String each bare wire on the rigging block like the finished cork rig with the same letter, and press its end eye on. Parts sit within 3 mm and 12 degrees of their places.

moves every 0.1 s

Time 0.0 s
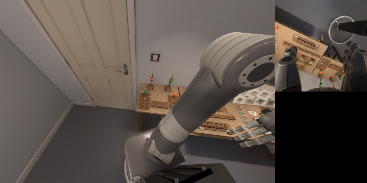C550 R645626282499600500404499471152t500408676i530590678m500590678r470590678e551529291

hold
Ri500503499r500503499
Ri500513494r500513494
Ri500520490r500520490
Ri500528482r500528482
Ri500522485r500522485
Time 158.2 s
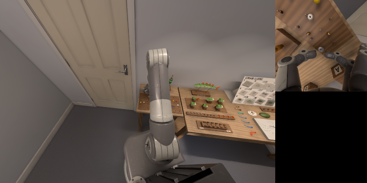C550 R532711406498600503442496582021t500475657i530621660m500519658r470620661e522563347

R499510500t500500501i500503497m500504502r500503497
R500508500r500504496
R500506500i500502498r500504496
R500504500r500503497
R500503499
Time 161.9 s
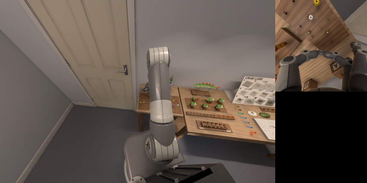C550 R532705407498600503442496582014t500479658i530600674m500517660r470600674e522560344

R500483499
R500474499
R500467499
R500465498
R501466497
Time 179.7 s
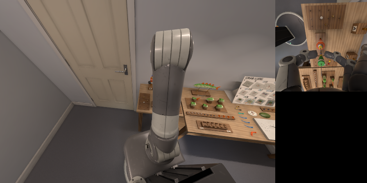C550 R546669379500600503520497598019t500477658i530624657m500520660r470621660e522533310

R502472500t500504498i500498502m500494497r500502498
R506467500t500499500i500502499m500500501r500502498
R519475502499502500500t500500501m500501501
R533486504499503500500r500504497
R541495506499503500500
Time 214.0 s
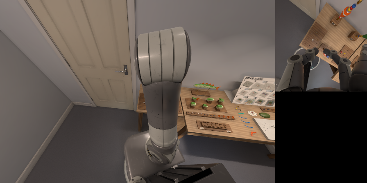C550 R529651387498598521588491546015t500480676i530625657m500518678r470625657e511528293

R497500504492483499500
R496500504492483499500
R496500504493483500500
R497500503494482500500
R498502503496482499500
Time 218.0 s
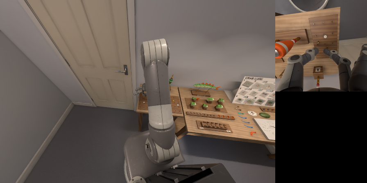C550 R524694392499600499404499529015t500480676i530625657m500518678r470625657e514548332

R508529496
R505519497501500500500
R503511498
R500506499
R500504500
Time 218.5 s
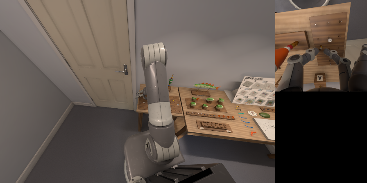C550 R526704390500600500404500529015t500480676i530625657m500518678r470625657e515553337

R500502500
hold
hold
R500502500
R500505499
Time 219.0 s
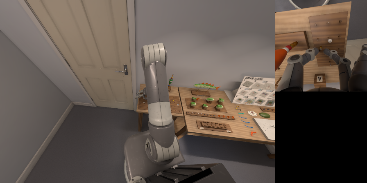C550 R526706390500600500404500529015t500480676i530625657m500518678r470625657e516554338

R500508499
R500509500
R500508501
R499507500
R499505500
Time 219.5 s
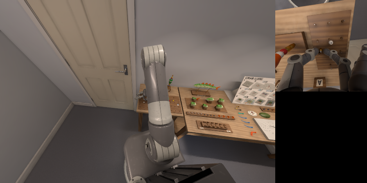C550 R526710390500600500404500529015t500480676i530625657m500518678r470625657e516556340

R499503500
R500502500
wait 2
R501500500
hold
R501500500
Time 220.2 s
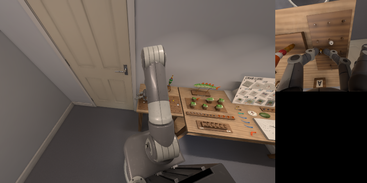C550 R526710390500600500404500529014t500480676i530625657m500518678r470625657e516557341

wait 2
Rt500504500m500496500
Rt500505500m500495500
Rt500505500m500495500
Rt500505500m500495500
Rt500501500m500499500
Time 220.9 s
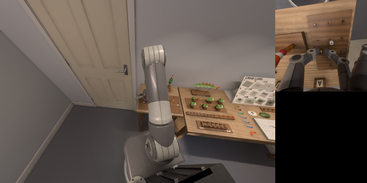C550 R527710390500600500404500529006t500484676i530625657m500514679r470625657e516557341

Rt500503498i500498502m500495497r500498502
Rt500504497i500493506m500492496r500493506
hold
Rt500505499i500492506m500493498r500492506
Rt500505499i500492506r500492506
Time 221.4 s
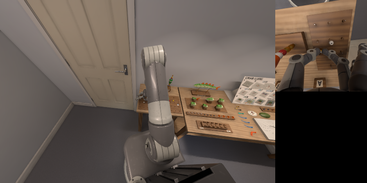C550 R526711390500600500404500529004t500485675i530618663m500512677r470618663e516557341

Ri500492506r500492506
Ri500492505r500492505
R500498500i500493505r500492505
R500495500
R500491500i500495503r500494504
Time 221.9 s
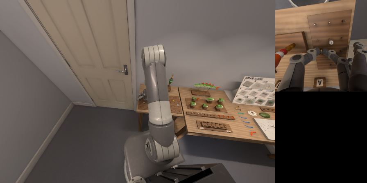C550 R527709390500600500404500529004t500485676i530607670m500512678r470606671e516556340

R499489500i500499501r500495503
R497487501
R496484502
R495481503i500503498
R495482503i500504497r500499500
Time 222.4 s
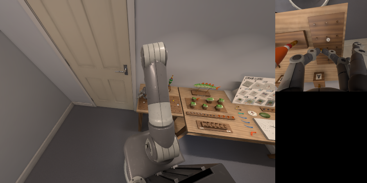C550 R525701391499600500404499529004t500485676i530607671m500512678r470601673e515551336

R497489502
hold
R499499500i500498501
hold
R500500500i500496502
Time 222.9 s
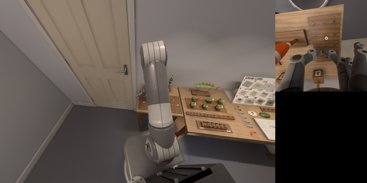C550 R524698392500600500404500529004t500485676i530608670m500512678r470600674e514550334

Ri500496502m500492497
hold
Ri500496502
R500500500i500496502
hold
hold
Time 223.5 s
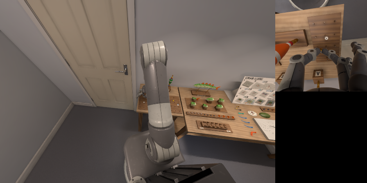C550 R524699392500600500404500529004t500485676i530601673m500512678r470600674e514550334

R501490500
R501480501500501500500
R501480500500504500500
R501485500500507500500
R501485500500512500500
